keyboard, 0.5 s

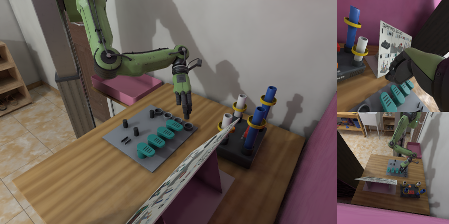R 74 497 659, 10 95 -29, -5 -29 -96, 13, tips 15 33 124, 23 60 125, 6 61 125, -10 42 56. Base. Camera 662, 0 61 79, 100 0 0

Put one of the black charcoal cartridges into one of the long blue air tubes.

> d1 r1 w1 x12 B 0 0 -3.2
